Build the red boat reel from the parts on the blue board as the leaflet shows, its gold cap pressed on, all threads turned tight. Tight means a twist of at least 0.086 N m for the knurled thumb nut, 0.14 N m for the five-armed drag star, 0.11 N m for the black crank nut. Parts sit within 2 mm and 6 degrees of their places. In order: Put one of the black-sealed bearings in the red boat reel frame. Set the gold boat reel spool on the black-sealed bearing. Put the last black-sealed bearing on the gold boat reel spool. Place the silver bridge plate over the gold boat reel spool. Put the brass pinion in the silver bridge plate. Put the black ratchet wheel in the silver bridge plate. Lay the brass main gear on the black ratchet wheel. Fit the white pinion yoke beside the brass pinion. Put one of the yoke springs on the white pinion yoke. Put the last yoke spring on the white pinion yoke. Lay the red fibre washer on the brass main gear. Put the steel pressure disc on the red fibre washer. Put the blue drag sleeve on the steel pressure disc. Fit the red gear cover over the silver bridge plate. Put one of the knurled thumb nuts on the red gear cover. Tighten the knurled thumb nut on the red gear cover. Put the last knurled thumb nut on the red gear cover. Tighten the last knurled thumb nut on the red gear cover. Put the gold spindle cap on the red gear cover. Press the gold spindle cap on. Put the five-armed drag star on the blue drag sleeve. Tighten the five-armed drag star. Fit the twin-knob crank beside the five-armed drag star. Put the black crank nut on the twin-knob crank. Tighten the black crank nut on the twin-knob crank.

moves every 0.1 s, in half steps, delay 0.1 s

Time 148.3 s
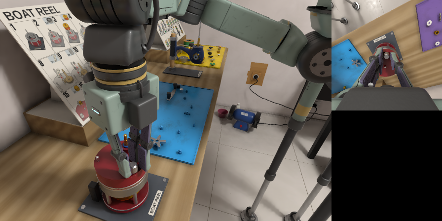C533 R484561309500600500441500419019e512510394

R500500500499392502500e490530497
R500500500500390500500
R500502500502392501500
R501500498500392500500
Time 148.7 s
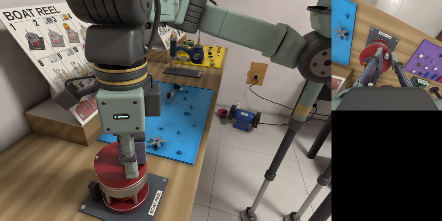C533 R484562308500600500517500402019e510515394

R503500499500392500500e500500500
R500500500500390500500e503488502
R499500502500392500500
R499500502500390500500
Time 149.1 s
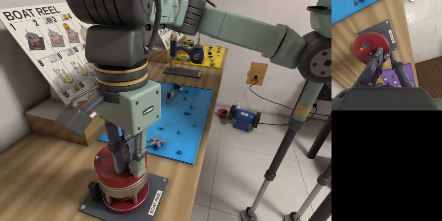C533 R484562308500600500583500444019e510516394

R500500500500394500500e500500500
R501500498500392500500e503488502
R502500501500392500500
R499500502500392500500
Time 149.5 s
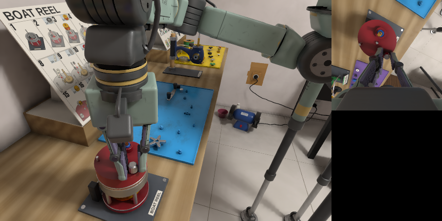C533 R484561308500600500598500521019e510516394

R499500502500394500500e500500500
R500500500500392500500e503488502
R500500500500390500500
R500500500500392500500
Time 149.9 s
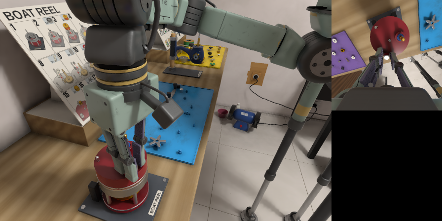C533 R484561309500600500552500585019e510516394

R498500499500392500500e500500500
R500500500500392500500e503486499
R500500500500400500500
R500500500500426500500
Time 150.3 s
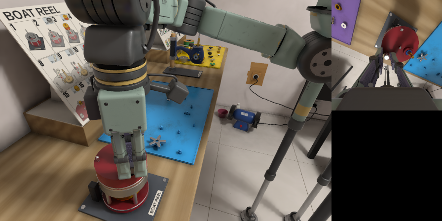C533 R484561309500600500475500597019e510516394

R498500499500458500500
hold
R500500500500496500500
hold
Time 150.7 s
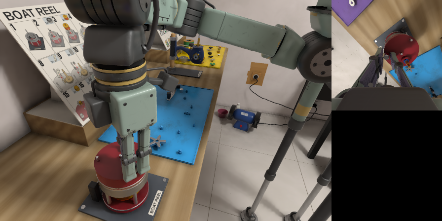C533 R484561309500600500441500581019e510517394

R500500500500500500482
hold
hold
hold
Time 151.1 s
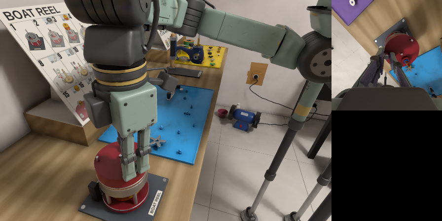C533 R484562308500600500441500581014e510517394

hold
hold
R500500500500524500500
R500500500500568500500
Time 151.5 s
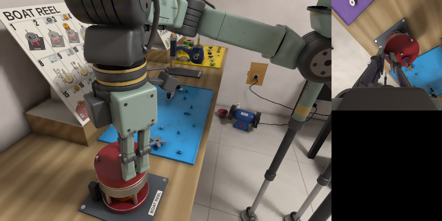C533 R484562309500600500441500581013e510517394

R500500500500600500500
R500500500500612500500
R500500500500608500500
R500500500500610500500
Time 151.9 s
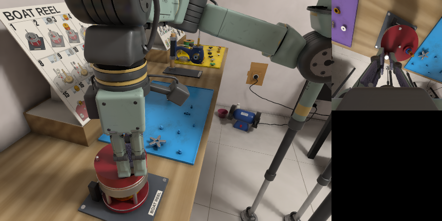C533 R484562309500600500501500600013e511514394

R500500500500612500500
R500500500500610500500
R500500500502610501500
R500500500502608501500
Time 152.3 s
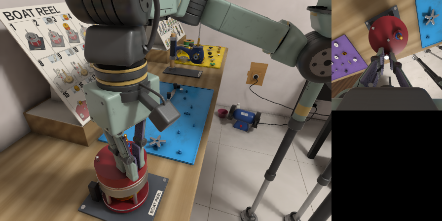C533 R485562309501600500574500567013e512509394

R500500500500610500500e504488500
R500500500499612502500e502498501
R498500499500610500500
R498500499500612500500e498504499
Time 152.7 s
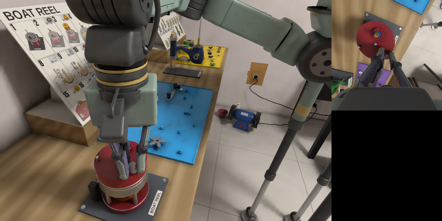C533 R485562308500600500600500492013e513506394

R498500499502610501500
R498500499500608500500e503490499
R498500499499612502500e499504502
R497500501502612501500
